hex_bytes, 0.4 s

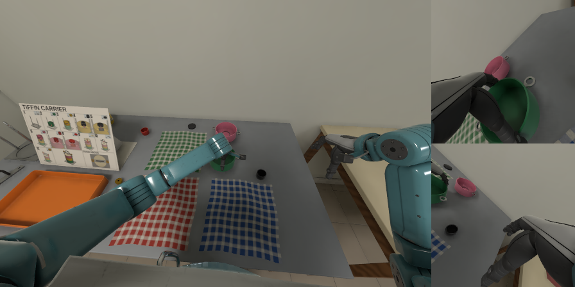R 353 392 279, 0 100 0, 9 0 100, 96, tips 15 -12 123, 21 106 124, 4 106 125. L 34 549 411, 0 100 0, -8 0 -100, 96, tips 16 22 118, 22 -112 119, 4 -111 123. Base. Head 5 48. Camera 621, 0 74 67, 100 0 0

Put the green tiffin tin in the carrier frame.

80080080080080080000080080080080080080080080080075787F6DA8008008000007F781180180080080080580880D800800800800800
